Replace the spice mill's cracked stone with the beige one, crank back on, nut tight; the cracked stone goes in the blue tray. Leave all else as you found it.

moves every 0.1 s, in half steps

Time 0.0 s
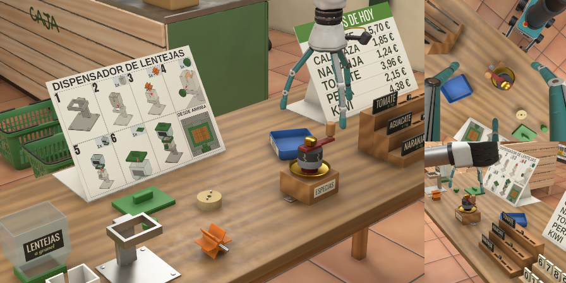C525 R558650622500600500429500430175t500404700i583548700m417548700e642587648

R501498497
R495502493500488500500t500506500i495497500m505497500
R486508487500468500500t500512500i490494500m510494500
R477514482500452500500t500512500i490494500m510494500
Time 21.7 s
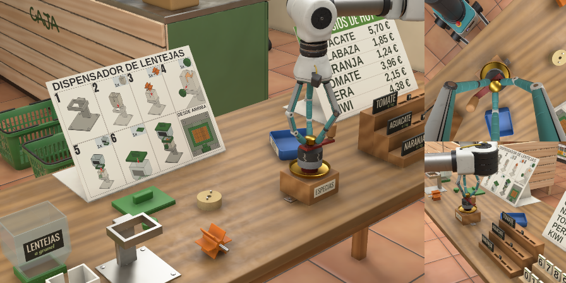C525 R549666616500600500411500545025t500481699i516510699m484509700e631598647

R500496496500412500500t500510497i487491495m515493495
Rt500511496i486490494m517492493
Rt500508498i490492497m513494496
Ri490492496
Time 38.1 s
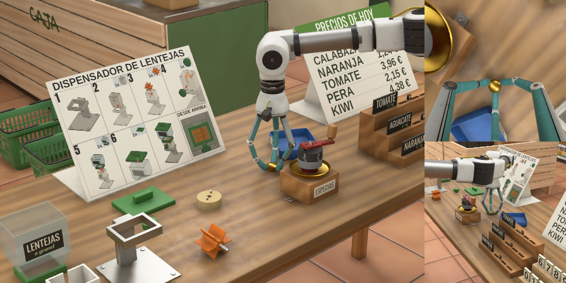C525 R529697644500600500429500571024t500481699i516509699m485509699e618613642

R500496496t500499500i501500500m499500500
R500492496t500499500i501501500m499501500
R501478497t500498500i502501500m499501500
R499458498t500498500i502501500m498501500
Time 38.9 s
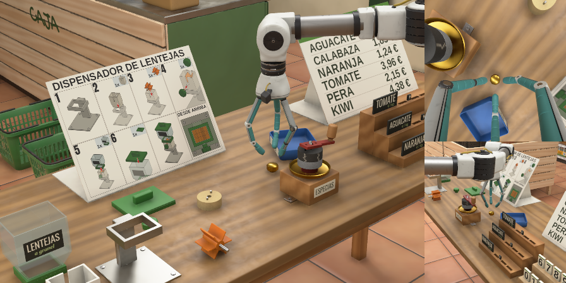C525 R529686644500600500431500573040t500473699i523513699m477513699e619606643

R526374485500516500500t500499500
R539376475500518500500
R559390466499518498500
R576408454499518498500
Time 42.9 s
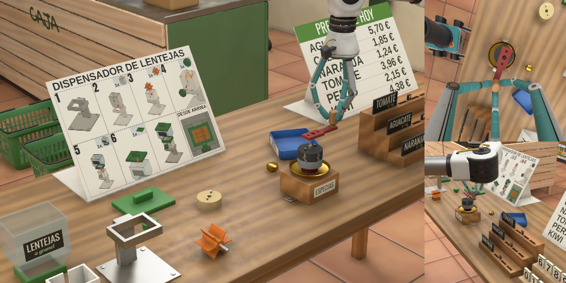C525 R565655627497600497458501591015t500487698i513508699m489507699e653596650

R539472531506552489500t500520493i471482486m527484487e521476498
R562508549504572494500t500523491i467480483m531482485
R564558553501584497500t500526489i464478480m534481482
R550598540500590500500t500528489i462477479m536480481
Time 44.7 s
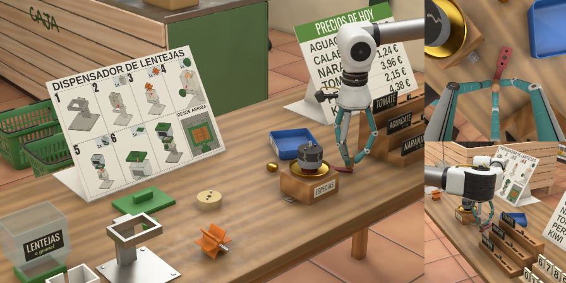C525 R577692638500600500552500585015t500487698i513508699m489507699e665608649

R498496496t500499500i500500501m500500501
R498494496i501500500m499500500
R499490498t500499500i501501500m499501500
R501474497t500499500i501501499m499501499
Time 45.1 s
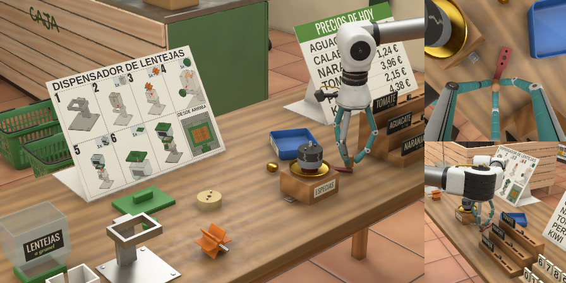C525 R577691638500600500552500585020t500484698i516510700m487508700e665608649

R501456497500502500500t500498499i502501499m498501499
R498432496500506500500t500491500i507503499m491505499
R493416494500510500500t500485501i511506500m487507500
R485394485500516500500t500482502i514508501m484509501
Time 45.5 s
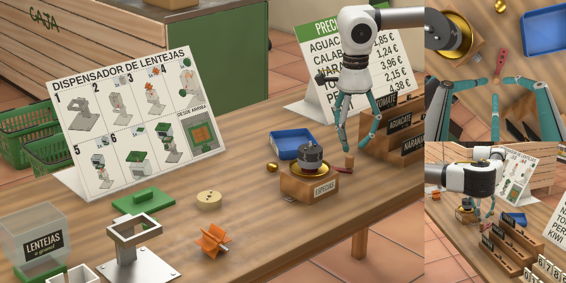C525 R577679638500600500556500583043t500472699i524514699m476514699e665604649

R469380472500522500500t500482501i515508501m485509501e467454503
R445384452500524500500i511506500m489507500
R422404435501526497500
R403438422501526497500
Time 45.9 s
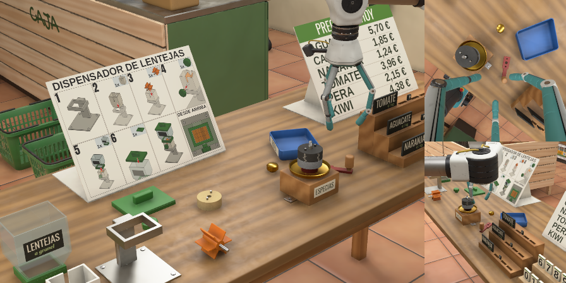C525 R566660630500600500568500574073t500457700i537521700m463522699e655596650

R396470414499524498500m499500500
R404512419500522500500
R424544435501520502500
R455564461501514502500e457524492
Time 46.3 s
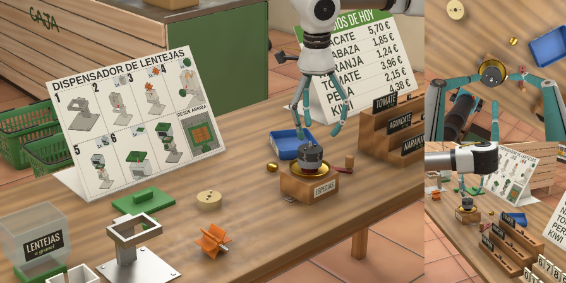C525 R550663617501600500577499564073t500457699i537522700m462522699e634596648

R481564482
R498552494
R503540497
R501522497
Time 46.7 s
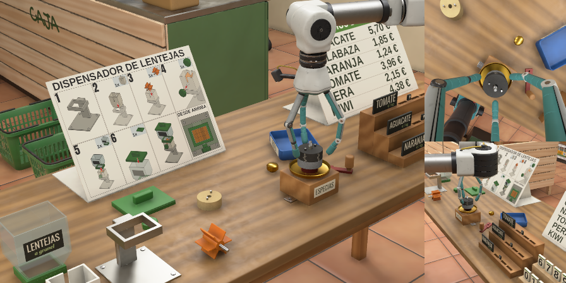C525 R549672616500600500578500562073t500457699i537522700m462522699e632600647

hold
hold
hold
Rt500503500i497499500m502499500
Rt500508500i493496500m507496500
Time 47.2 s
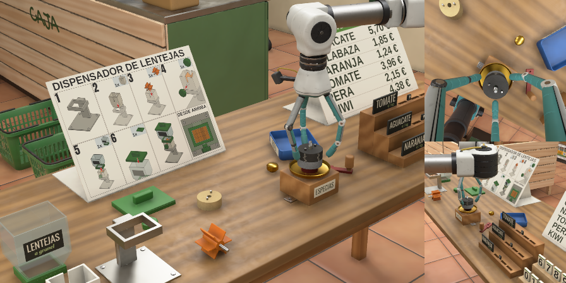C525 R549673616500600500578500562071t500459700i536521700m463521699e632600647

Rt500512500i490494500m510494500
Rt500502500i497498500m502499500
Rt500509498i489493497m511494498
Rt500516496i479488494m519489495
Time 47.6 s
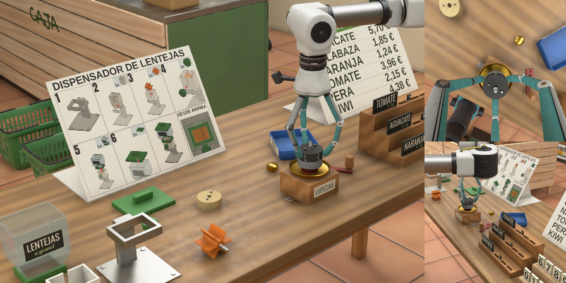C525 R549673616500600500578500562054t500467699i529517699m471517699e632600647

R499494498t500522494i473484491m526485492
R499478498t500519495i474485492
R499460498
R501446497m526486492
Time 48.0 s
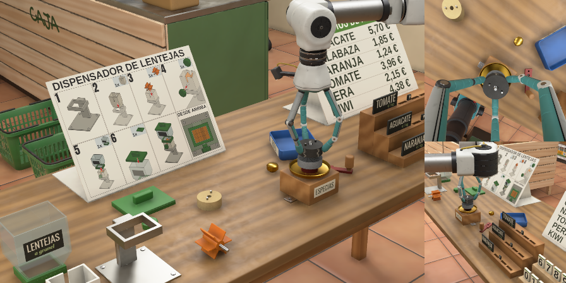C525 R549669616500600500578500562052t500469698i528517699m471516699e632599647

R501442497
R500438504
R498440516
R499450553
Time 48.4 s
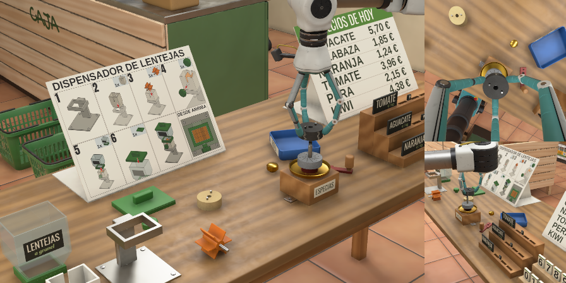C525 R549659618500600500578500563052t500469698i528517699m471517699e632595647

R497466590
R497482621
R496492634
R497498636
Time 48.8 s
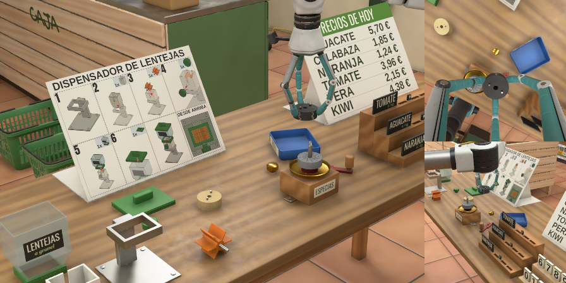C525 R548656639500600499578500562052t500469698i528517699m471517699e636594648

R498504638
R498520633
R498540627
R498568607
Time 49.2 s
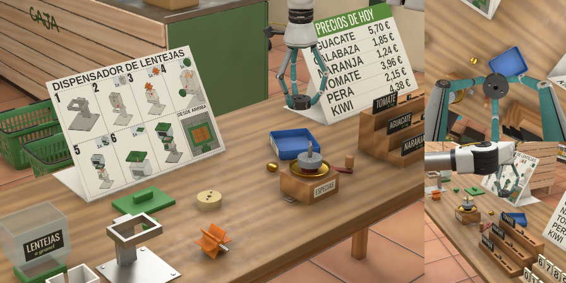C525 R548661664500600499578501562052t500469698i528517699m471517699e635595648

R498590586
R498598555
R497592529
R498570512m527487492
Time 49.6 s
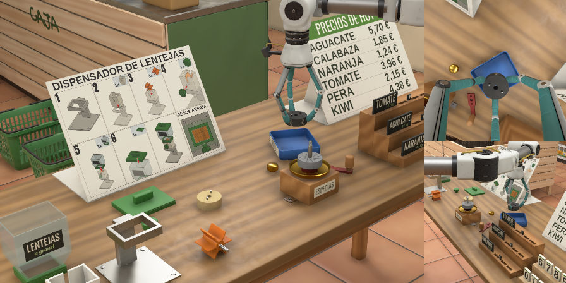C525 R547679674500600499578500562052t500469698i528517699m471517699e633603647

R501550502
R499524498
hold
hold
hold
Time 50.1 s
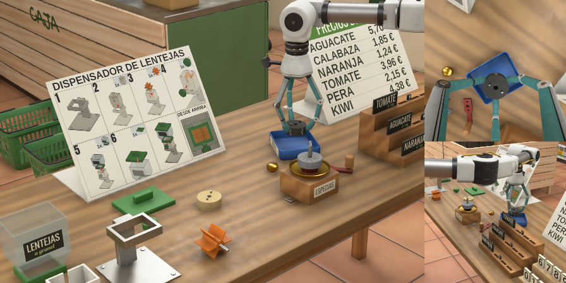C525 R547684674500600500578500562052t500469698i528517699m472517699e633606647

R499520498
R497542499
R497554499
R497546499
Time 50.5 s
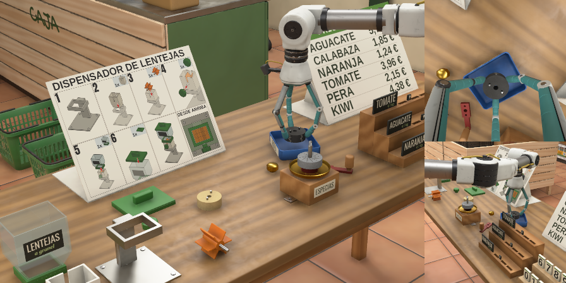C525 R547689675500600500578500562052t500469698i528517699m472517699e632609647

R498534496
R500526496
R500514496
hold
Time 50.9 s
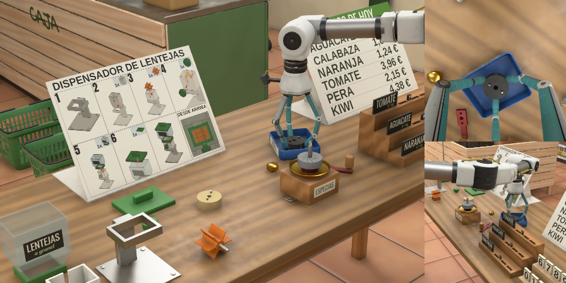C525 R547696675500600500578500562052t500469698i528517699m472517699e631612647

hold
Rt500509498i486492497m513492497
Rt500499500i500500501m500500501
R499496498i501500500m499501500
R499492498t500499500i501501500m499501500
R501476497t500498500i501501499m499501499e499486503
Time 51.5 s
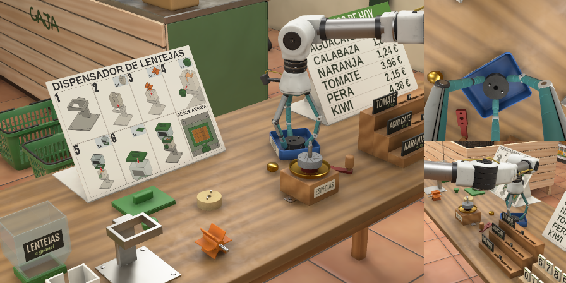C525 R547695675500600500578500563057t500467698i530518699m470519699e631612646

R500456496t500497500i502501500m498501500
R496438491t500495500i503502500m496502500
R488432481t500495501
R464438452i502501500m498500500
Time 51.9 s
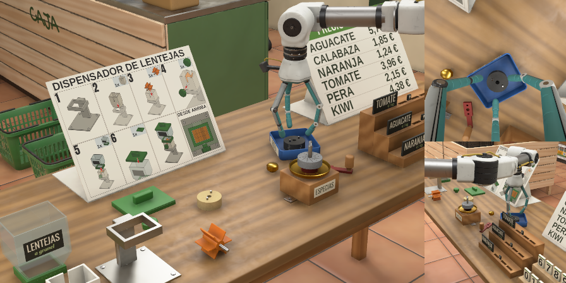C525 R546687674500600500578500562064t500462699i533520699m467520699e631607647

R438452422
R418472396i501500500
R411486388
R408494383
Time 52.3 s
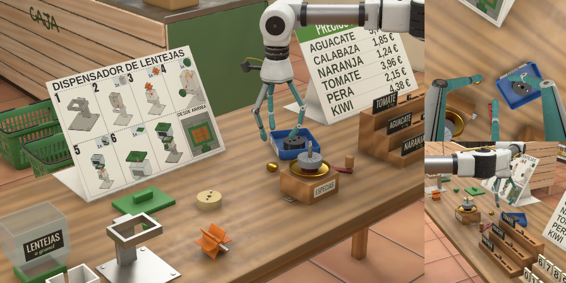C525 R531681656500600500578500563066t500461699i534520699m466520699e621604644

R408496383
R408498383
R409498384
R407498385
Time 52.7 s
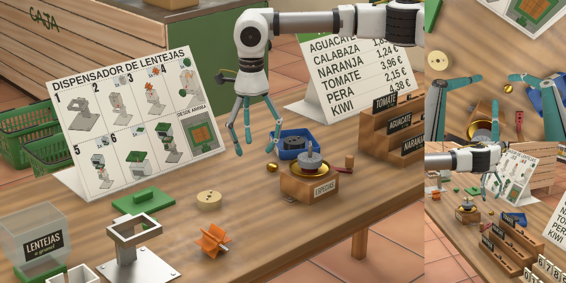C525 R514681635500600500578500562066t500461699i534520699m466520699e605605637

R407496385
R409498384
R412498385
R421504397
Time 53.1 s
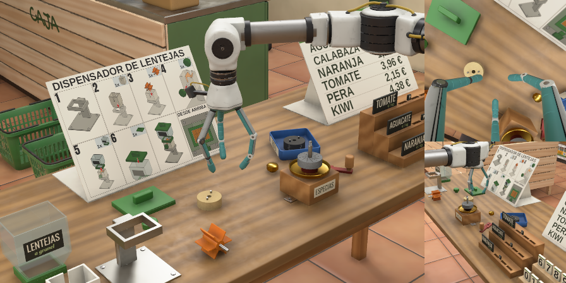C525 R500681617500600500578500562066t500461699i534520699m466520699e588605624

R433510414
R453518440
R471522462
R488516483
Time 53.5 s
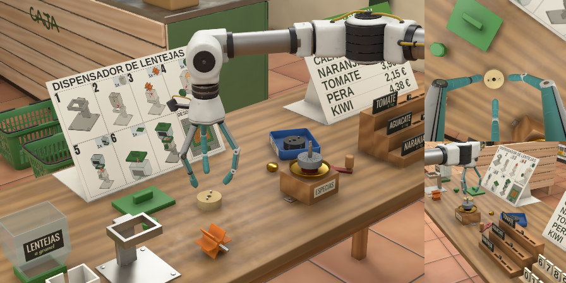C525 R489684605500600500578500562066t500461699i534520699m466520699e579606614

hold
R501500497
hold
hold
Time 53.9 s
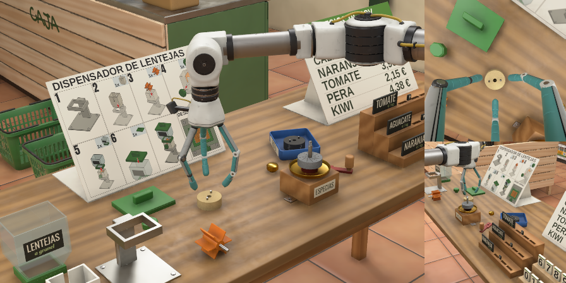C525 R489685605500600500578500562066t500461699i534520699m466520699e578607613

R501516497t500496500i503502500m497502500
R500536496
R500550496
R500548496
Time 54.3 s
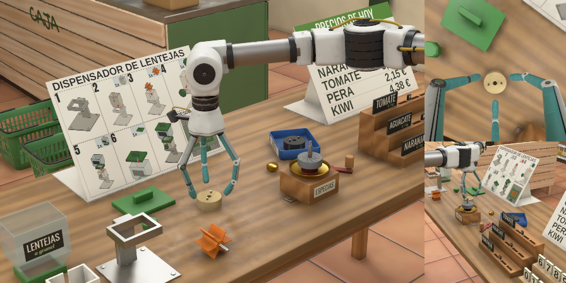C525 R489690604500600500578500562073t500457699i537521699m463521699e578610613

R500540496
R501530497
R501518497
hold
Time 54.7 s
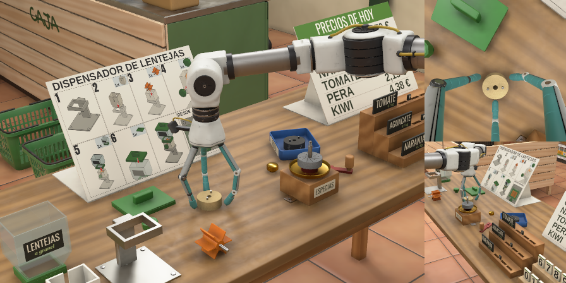C525 R489697604500600500578500562073t500457699i537522699m463521699e578613612

hold
hold
Rt500505500i496497500m504497500
Rt500511500i491494500m509494500
Rt500512500i490494500m510494500
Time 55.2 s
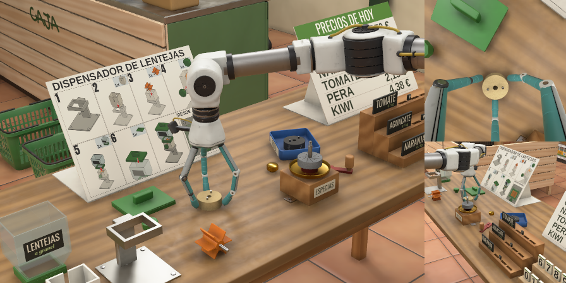C525 R489697604500600500578500562058t500465699i531518699m469517699e578613612

Rt500505499i494496499m506497499
Rt500511497i485492496m515492496
Rt500519495i476486493m525486493
R501486497t500520495i474486492m526485492
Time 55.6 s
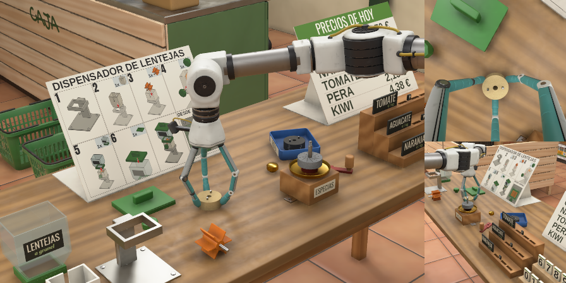C525 R489697604500600500578500562051t500468698i528516699m472516699e578613612

R501466497500502500500
R504436498500508500500
R510406498500516500500
R520384500500522500500
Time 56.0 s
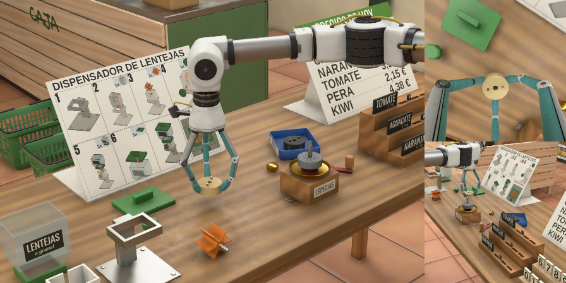C525 R490688605500600500581500559051t500469698i528516699m472516699e579609614

R534372503500526500500
R556376509499528498500
R576386511499530498500
R598408517499530498500
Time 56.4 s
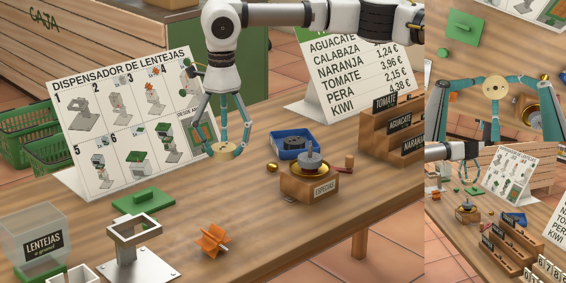C525 R500664607499600500591500542051t500469698i528516699m472516699e587598623

R614430518499528498500
R627454522499528498500
R634474523499528498500
R636488522499530498500
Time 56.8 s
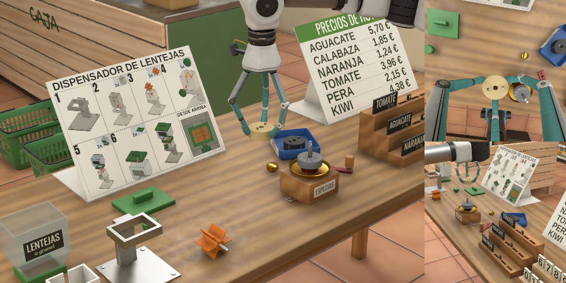C525 R520656610499600500596501528051t500469698i528516699m472516699e605593637

R636496522499528498500e618500556
R624504521499526498500
R607512517498522496500
R579522512498518496500
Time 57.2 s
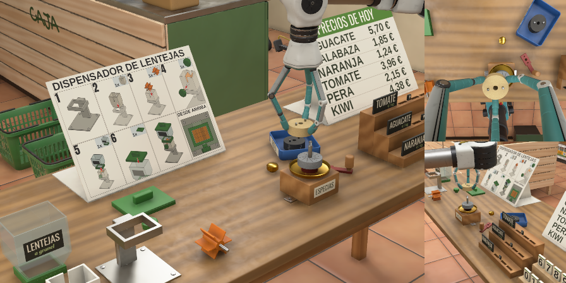C525 R545657615499600500599501510051t500469698i528516699m472516699e626594646

R548528506498512496500
R522524499499508498500
R506514498
hold
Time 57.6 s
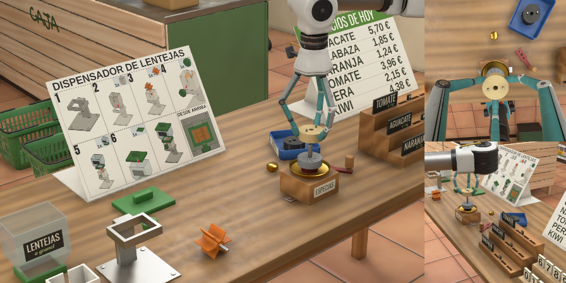C525 R549662616500600500600500505051t500469698i528516699m472516699e632596647

hold
hold
R501498497500504500500
R501502497500508500500
R499508498
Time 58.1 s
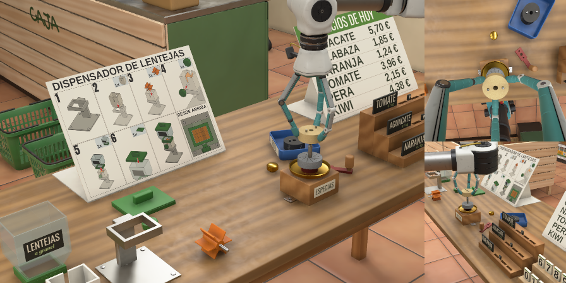C525 R549662616500600499600500503051t500469698i528516699m472516699e632597647

R498514496t500518496i474486492m524484492
R498518496
R500520496
R501524497
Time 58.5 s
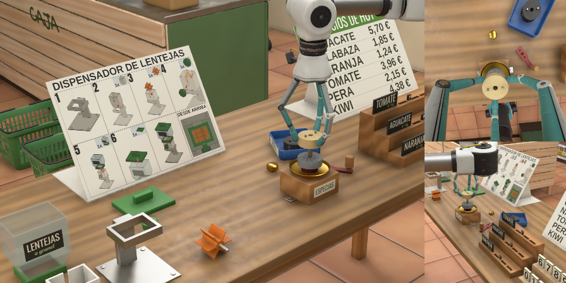C525 R549665616500600499600500502051t500469698i528516699m472516699e631598647

R501528497
R501530497
R501528497
R501522497
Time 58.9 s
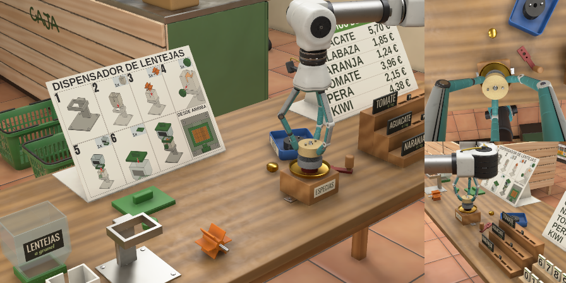C525 R549671616500600499600500502051t500469698i528516699m472516699e632601647

R500516496
R498510496
hold
hold
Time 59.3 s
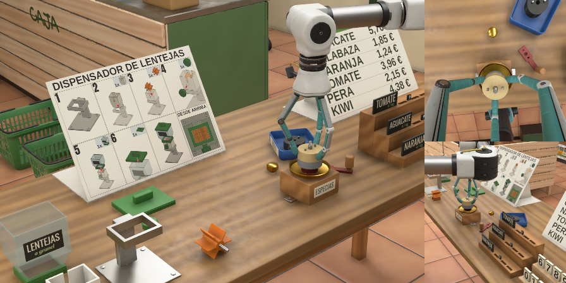C525 R549674616500600500600500502051t500469698i528516699m472516699e632602647

R501498497
hold
Rt500513498i481489495m519489495
Rt500505499i494496499m507496499
Rt500499500i500501500m499500500
R499496498i501501500m499501500
R499492498t500499500i501501500m499501500
R501476497t500498500i502501500m499501500
R501458497t500495500i505503500m496503500
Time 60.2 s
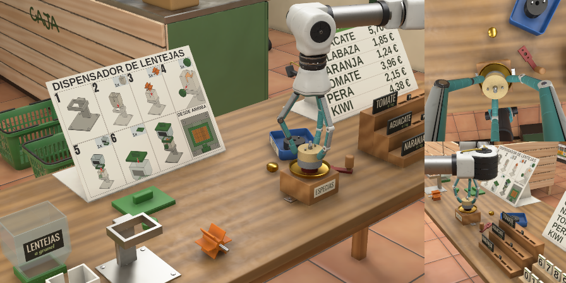C525 R549672616500600499600500502056t500466699i530517699m469517699e632602647

R507438501502496499500t500494500m496503500
R515430511500492500500
R545436533500486500500t500498501
R575452557500484500500e593478515
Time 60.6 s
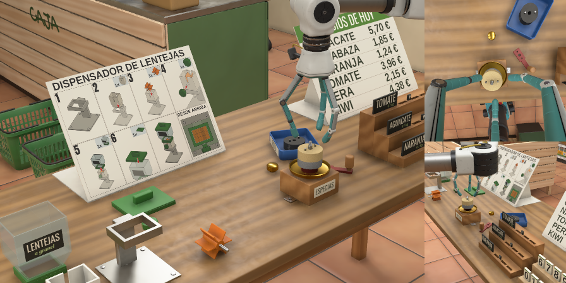C525 R552662618500600500600500506067t500460699i534520699m466520699e635597648

R598480576500480500500
R604510580500478500500
R596546572500478500500i501500501
R580572559502480499500
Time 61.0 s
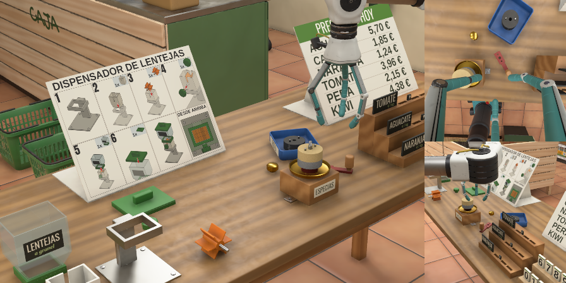C525 R567661631499600500599501517067t500460700i534520699m466520699e657598650

R556586539501482497500
R532584523501484497500
R515570509502488499500
R505550502500490500500
